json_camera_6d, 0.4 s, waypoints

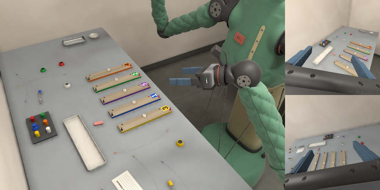R -78 -533 1368, -69 69 -24, -65 -43 63, 110. L 125 -64 883, -87 -2 49, 47 -36 81, 110. Base. Camera 1765, -1 -74 -67
{"right": {"position": [-0.078, -0.533, 1.368], "rotation": [-0.331, -0.588, -0.738, -0.647, -0.428, 0.631], "gripper": 0.110}, "left": {"position": [0.125, -0.064, 0.883], "rotation": [-0.164, -0.933, -0.320, 0.466, -0.359, 0.808], "gripper": 0.110}, "base": [0.000, 0.000, 0.000]}

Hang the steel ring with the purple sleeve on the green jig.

{"right": {"position": [-0.079, -0.533, 1.366], "rotation": [-0.330, -0.587, -0.739, -0.647, -0.430, 0.630], "gripper": 0.110}, "left": {"position": [0.120, -0.039, 0.892], "rotation": [-0.163, -0.933, -0.322, 0.466, -0.360, 0.808], "gripper": 0.081}, "base": [0.000, 0.000, 0.001]}
